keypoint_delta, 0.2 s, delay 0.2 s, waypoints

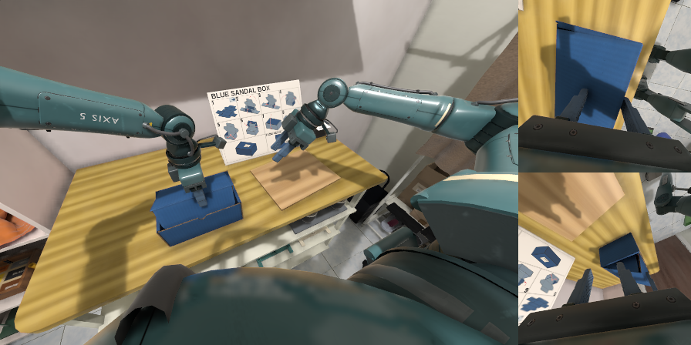R 52 324 411, -58 82 -1, 4 2 -100, 44. L -164 377 299, -1 100 1, 40 1 -92, 60. Base. Head -25 45. Camera 524, 0 71 71, 100 0 0

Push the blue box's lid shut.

R500500500 L504524489505498489498501505 B500500500
